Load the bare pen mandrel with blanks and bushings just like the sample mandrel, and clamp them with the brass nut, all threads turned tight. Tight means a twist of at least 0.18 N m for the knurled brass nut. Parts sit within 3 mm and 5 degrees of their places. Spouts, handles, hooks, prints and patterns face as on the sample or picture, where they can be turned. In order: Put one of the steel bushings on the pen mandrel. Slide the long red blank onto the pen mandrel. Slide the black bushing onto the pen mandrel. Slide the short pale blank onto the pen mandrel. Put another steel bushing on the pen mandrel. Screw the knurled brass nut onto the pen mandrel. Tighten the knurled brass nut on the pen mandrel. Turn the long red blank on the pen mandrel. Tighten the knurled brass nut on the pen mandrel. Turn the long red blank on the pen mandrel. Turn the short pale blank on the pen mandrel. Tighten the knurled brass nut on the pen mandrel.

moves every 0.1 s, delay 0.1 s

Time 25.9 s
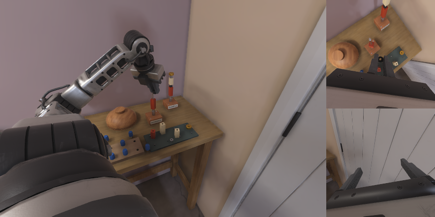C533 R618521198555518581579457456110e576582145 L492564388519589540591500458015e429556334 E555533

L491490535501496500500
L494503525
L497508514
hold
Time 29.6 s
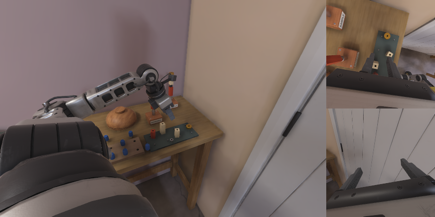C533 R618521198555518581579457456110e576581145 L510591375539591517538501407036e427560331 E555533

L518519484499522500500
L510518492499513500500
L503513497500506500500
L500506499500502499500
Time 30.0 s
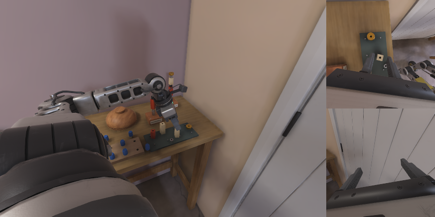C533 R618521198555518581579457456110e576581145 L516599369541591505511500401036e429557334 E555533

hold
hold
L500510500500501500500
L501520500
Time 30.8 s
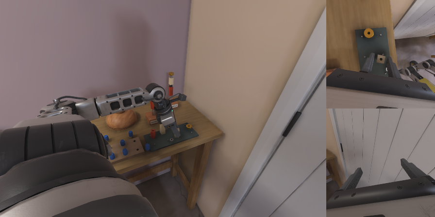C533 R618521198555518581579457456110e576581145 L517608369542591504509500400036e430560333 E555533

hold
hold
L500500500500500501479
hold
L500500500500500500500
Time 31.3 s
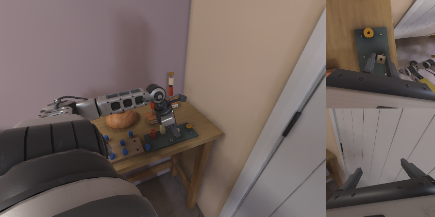C533 R618521198555518581579457456110e576581145 L517609369542591504508500400019e430560333 E555533

hold
L500495500
L500486500500500500494
L497474503500499500500
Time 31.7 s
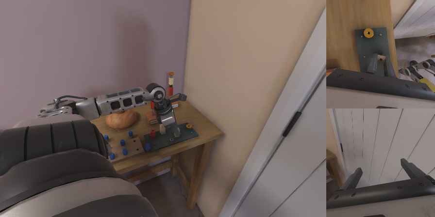C533 R618521198555518581579457456110e576581145 L517607369542591504509500400019e430560333 E555533

L492464509500496500500
L487460515500494500500
L483459519499493500500
L482460521500493500500
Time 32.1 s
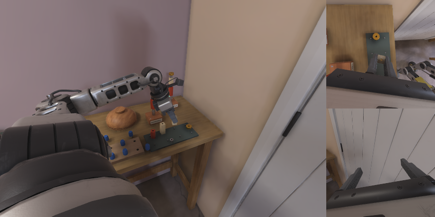C533 R618521198555518581579457456110e576581145 L512591374542591506515500401019e429556334 E555533

L482460521500493500500
L482460521500492501500
L482460522500492501500
L482461522500493500500
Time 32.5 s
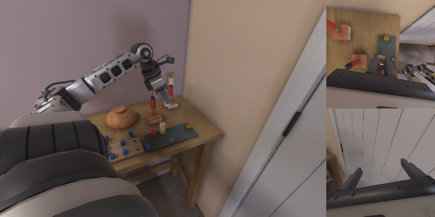C533 R618521198555518581579457456110e576581145 L504573383540591511526500404019e429552336 E555533

L481461523500493500500
L478467525500493500500
L475478529501493500500
L477491527501494500500
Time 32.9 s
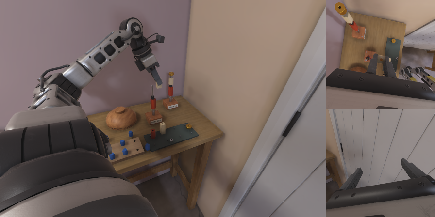C533 R618521198555518581579457456110e576581145 L495558394540591515536499407019e430543339 E555533

L484503519
L492508510500499501500
hold
hold
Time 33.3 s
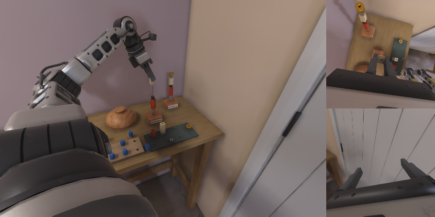C533 R618521198555518581579457456110e576581145 L489559401538591517540500408019e431541339 E555533

hold
L500500500
hold
L500503500
L500506500
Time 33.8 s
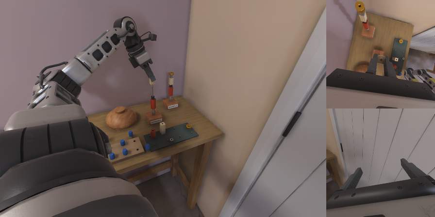C533 R618521198555518581579457456110e576581145 L489559401538591517540500408019e431541339 E555533

L500508500
L500509500
L500514500
L500519500
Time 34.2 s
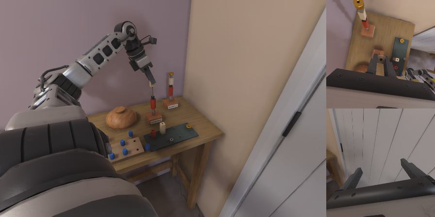C533 R618521198555518581579457456110e576581145 L489563401538591517540500408019e430543339 E555533

L500523500
L500524500
L500520500
L500513500
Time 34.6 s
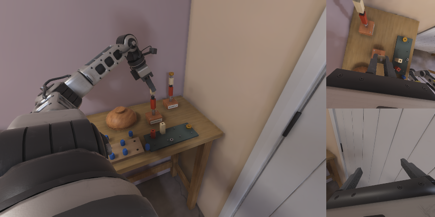C533 R618521198555518581579457456110e576581145 L489573401538591517540500408019e430549337 E555533

L500506500
hold
hold
L500500500500500500512
hold
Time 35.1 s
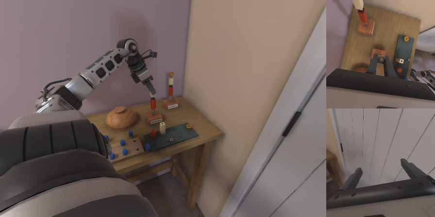C533 R618521198555518581579457456110e576581145 L489575401538591517540500408019e430551336 E555533

hold
L500500500
L495500498
L485499494
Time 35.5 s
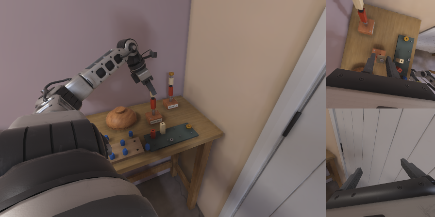C533 R618521198555518581579457456110e576581145 L489575401538591517540500408031e430551336 E555533

L484503485
L493510473
L507517466500501499500
L521521465
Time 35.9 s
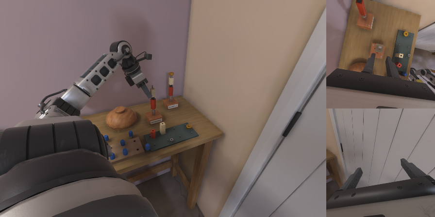C533 R618521198555518581579457456110e576581145 L484577394539591517540500408031e428560331 E555533

L529524465500502499500
L531524465
L531524465500502499500
L531524465
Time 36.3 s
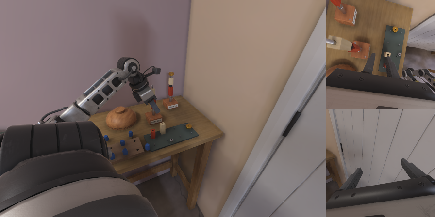C533 R618521198555518581579457456110e576581145 L495587379540590517538500408031e427570325 E555533

L529526466500502499500
L526530470
L519530478500501499500
L510526489500501499500
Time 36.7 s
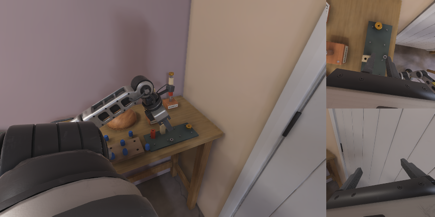C533 R618521198555518581579457456110e576581145 L508598364541590516536500407031e427575321 E555533

L503518496
L500509499
hold
hold
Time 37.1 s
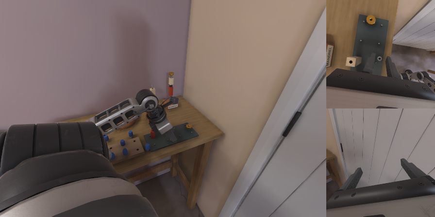C533 R618521198555518581579457456110e576581145 L511607361542589516535500406031e427577318 E555533

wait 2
L500506501
L500511501
L500512500
L500510500
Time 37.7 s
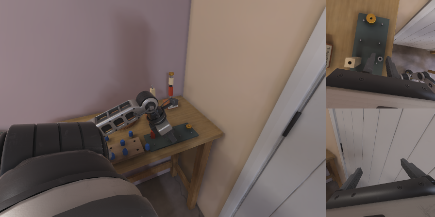C533 R618521198555518581579457456110e576581145 L511609361542589516535500406031e427578318 E555533

hold
hold
hold
L500500500500500500479
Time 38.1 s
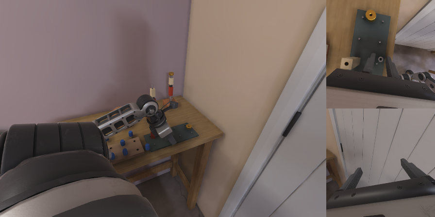C533 R618521198555518581579457456110e576581145 L511612361542589516535500406031e427579317 E555533

hold
hold
hold
L500495500
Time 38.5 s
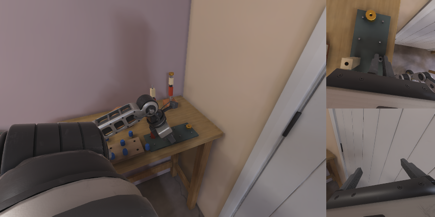C533 R618521198555518581579457456110e576581145 L511612361542589516535500406013e427579317 E555533

L500486500500500500497
L498474505500497500505
L494464513500490500500
L490459520500485500500
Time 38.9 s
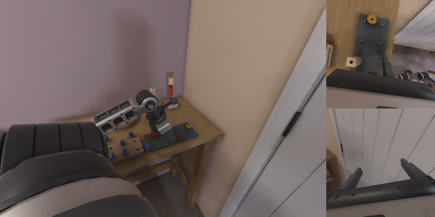C533 R618521198555518581579457456110e576581145 L510605362542589517537500407013e427577319 E555533

L487459525500483500500
L486460527500482500500
L486460528500482500500
L485460528500482500500
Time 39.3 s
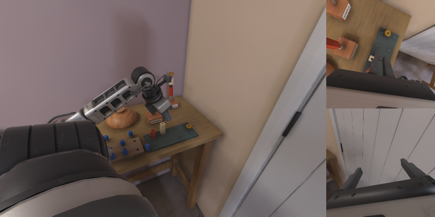C533 R618521198555518581579457456110e576581145 L505588372537589526559500419013e429571326 E555533

L485460527500482500500
L485461527500482500500
L484462529501482501500
L482468531501482501500
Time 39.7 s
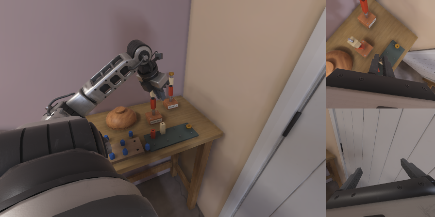C533 R618521198555518581579457456110e576581145 L498570384528589535578499438013e431560334 E555533

L480478535500482500500
L482490532500486500500
L488502523501493500500
L494507512501498500500
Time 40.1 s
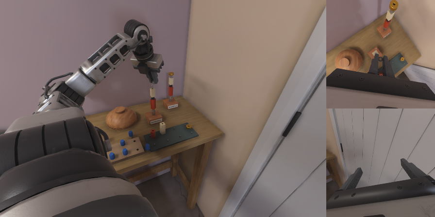C533 R618521198555518581579457456110e576581145 L490560398518590541592500460013e431548338 E555533

L498506504
hold
L500500500
hold
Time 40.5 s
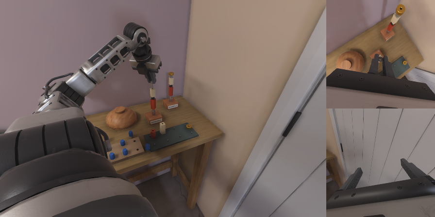C533 R618521198555518581579457456110e576581145 L489562402517589542592500461013e431549338 E555533

L500501500
L500504500
L500506499
L500508499
L500509500
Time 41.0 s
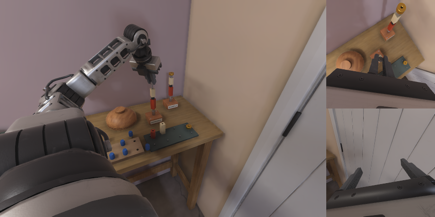C533 R618521198555518581579457456110e576581145 L489563401517589542592500461013e431550338 E555533

L500510500
L500508500
L500507500
L500504500
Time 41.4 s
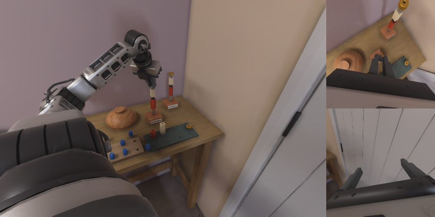C533 R618521198555518581579457456110e576581145 L489567401517589542592500461013e431553337 E555533

L500502500
hold
hold
L500500500500500500531
hold
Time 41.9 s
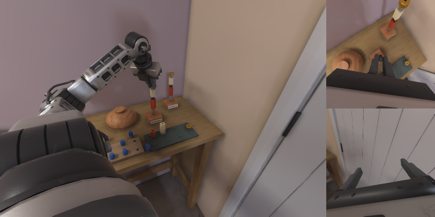C533 R618521198555518581579457456110e576581145 L489568401517589542592500461013e431553337 E555533

hold
hold
L498500496
L495499488
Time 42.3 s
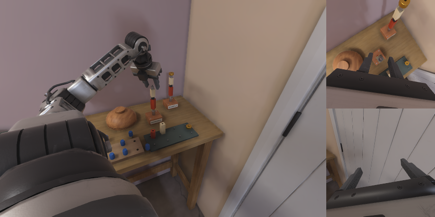C533 R618521198555518581579457456110e576581145 L489568401517589542592500461044e431553337 E555533

L498502479499499500500
L506509474497498501500
L519517477494497502500
L532523485491496503500e502469512
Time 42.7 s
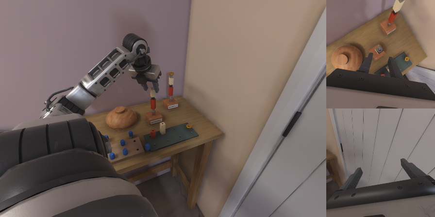C533 R618521198555518581579457456110e576581145 L489570393516590541593500463044e431558334 E555533

L536523491491496503500e503442517
L529520494492496502500e506424516
L524517495492496501500e517419511
L527518495492496501500
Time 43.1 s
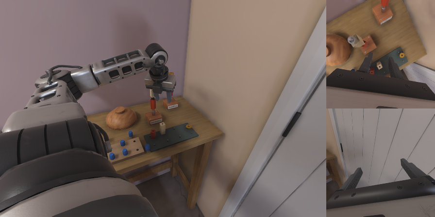C533 R618521198555518581579457456110e576582145 L502580388510595530595500468044e432536340 E555533

L536522493491495502500
L541524493490495502500
L542526492489495502500
L539529491489495502500
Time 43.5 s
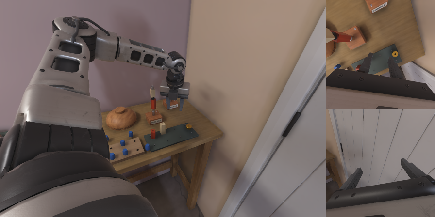C533 R618521198555518581579457456110e576582145 L516589386504598517597500476044e452512345 E555533

L533533492489495502500
L524532494491496502500
L512526497495498501500e525511502
L504517499e513504500
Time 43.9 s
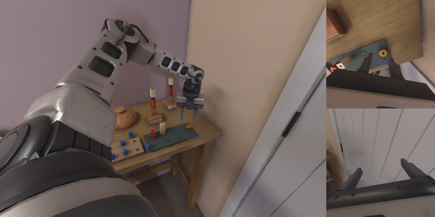C533 R618521198555518581579457456110e576582145 L530603382499600502599501483044e475515349 E555533

L501508500
L500502501500500499500
hold
L500499500
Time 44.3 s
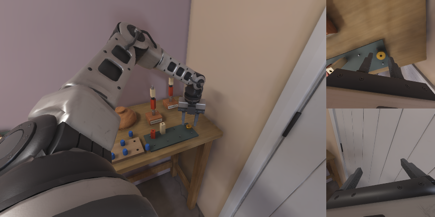C533 R618521198555518581579457456110e576582145 L531607382500600500599500484044e478516349 E555533

hold
L500501500
L500506500
L501512500
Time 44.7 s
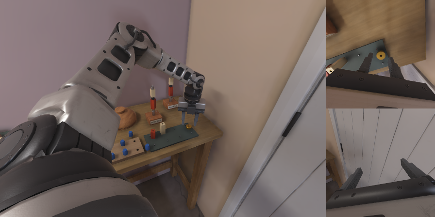C533 R618521198555518581579457456110e576581145 L531607382500600500599500484044e478516349 E555533

L501513500
L500511500e507503500
L499506500
hold
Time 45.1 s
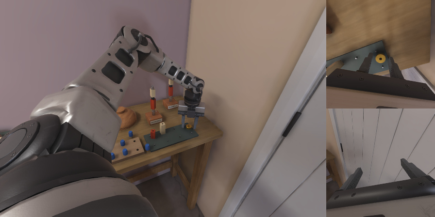C533 R618521198555518581579457456110e576581145 L531612382500600500599500483044e480518349 E555533

hold
L500500500
L500500500500500500479
hold
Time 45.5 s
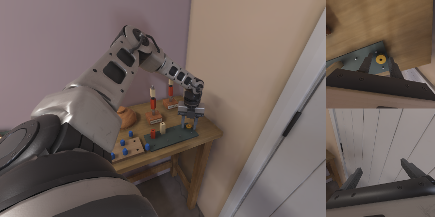C533 R618521198555518581579457456110e576581145 L531612382500600500599500484043e480518349 E555533

hold
hold
L500499500
L500491500500500500495
L499480500500498500500
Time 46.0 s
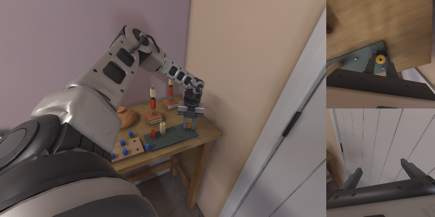C533 R618521198555518581579457456110e576581145 L531612382500600500599500484026e480518349 E555533

L492469504500487500500
L483461508500475500500
L476459510499467500500
L472460511499464501500
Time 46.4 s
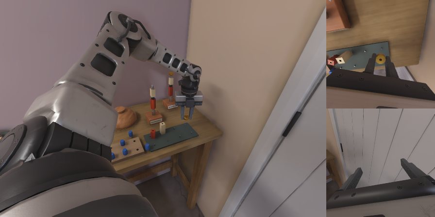C533 R618521198555518581579457456110e576581145 L526597384501600500600499509026e475511348 E555533

L471460512500463501500
L471460513500463501500
L471461513500464500500e479487492
L472461513500464500500e480489492
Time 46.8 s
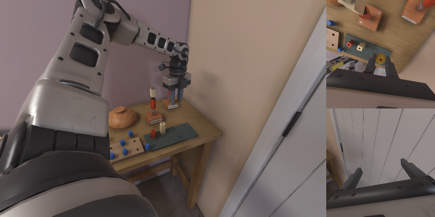C533 R618521198555518581579457456110e576581145 L513580390500600500579500561026e464502344 E555533

L471461513500463501500
L469463513500463501500
L466471515500464500500
L463482516500466500500
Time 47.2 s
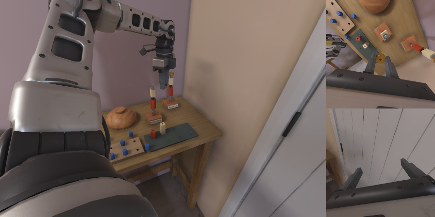C533 R618521198555518581579457456110e576582145 L500564396500600500535500594026e456498340 E555533

L470496513500477501500
L481505509500490501500
L491506504
L497503501
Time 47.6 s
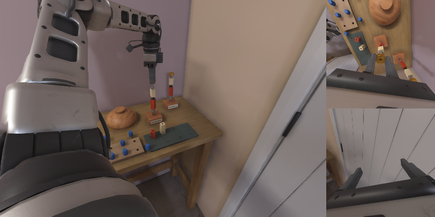C533 R618521198555518581579457456110e576581145 L488562400500600500507500600026e452498339 E555533

hold
L501500500
hold
L501502500
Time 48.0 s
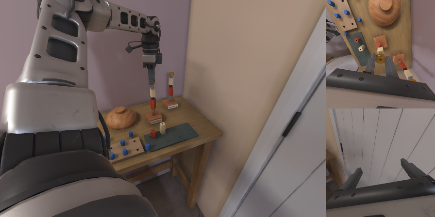C533 R618521198555518581579457456110e576581145 L488563400500600500507500600026e452498339 E555533

L500505500
L500506500
L500505500
L500504500
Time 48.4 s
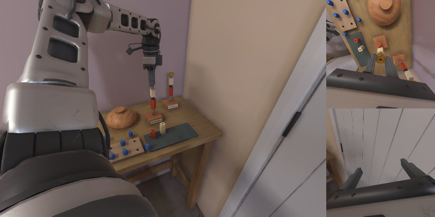C533 R618521198555518581579457456110e576581145 L488565400500600500507500600026e452498339 E555533

L500503500
hold
L500503500
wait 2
L500503500500523500500
L500503500500547500500
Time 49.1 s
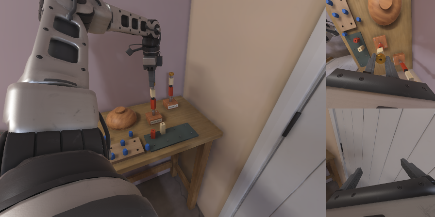C533 R618521198555518581579457456110e576582145 L488565401500600500507500600026e452499340 E555533

L500503500500555500500
L500503500500556500500
L500503500500557500500
L500503500500557500500
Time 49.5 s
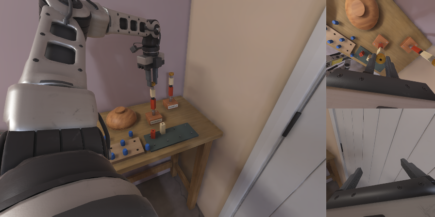C533 R618521198555518581579457456110e576582145 L488565401500600500574500568026e449502341 E555533

L500503500500556500500
L500503500500556500500
L500503500500557500500e495511503
L500503500499557500500
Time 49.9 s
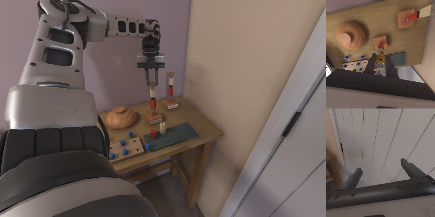C533 R618521198555518581579457456110e576582145 L488565401500600500600500490026e447505341 E555533

L500503500499556500500
L500503500500556500500
L500503500500557500500
L500503500500557500500
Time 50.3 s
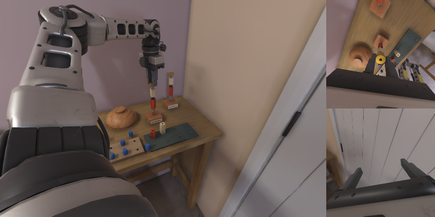C533 R618521198555518581579457456110e576581145 L488565401500600500559500419026e446508342 E555533

L500502500500557500500
L500502500500556500500
L500502500500556500500
L500502500500557500500
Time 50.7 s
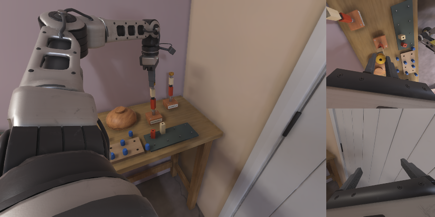C533 R618521198555518581579457456110e576581145 L488565401500600500479500402026e445510343 E555533

L500502500500557500500e498507502
L500502500500556500500
L500502500500556500500
L500502500500557500500
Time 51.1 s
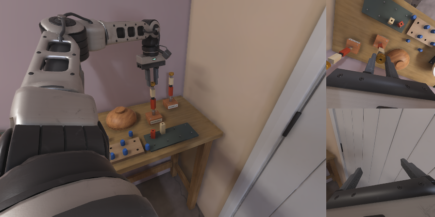C533 R618521198555518581579457456110e576581145 L488565401500600500413500451026e445512343 E555533

L500502500500557500500
L500502500500553500500
L500502500500533500500
L500502500500512500500
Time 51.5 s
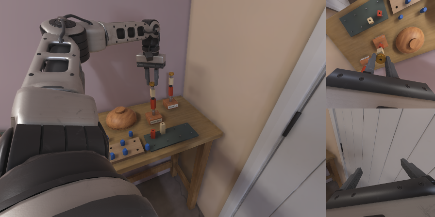C533 R618521198555518581579457456110e576581145 L488565401500600500405500531026e445513343 E555533

hold
hold
L500500500
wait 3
L500500500500500500513
